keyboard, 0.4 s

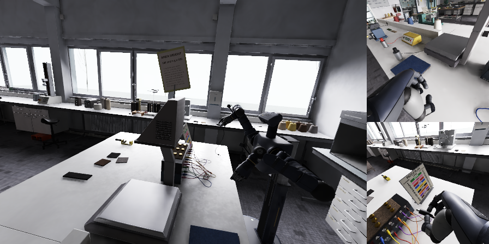R 346 358 1334, -63 75 -20, -12 16 98, 1, tips 18 35 106, 18 57 108, 6 45 63, -10 43 56, -22 42 51. L 340 538 822, -31 88 37, 63 -10 77, 7, tips 18 -31 106, 18 -63 108, 7 -44 74, -10 -40 66, -22 -39 59. Base. Camera 761, 2 25 97, 100 -7 0

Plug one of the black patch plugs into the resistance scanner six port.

R> a24 f72 s54 i6 e5 l10 x1
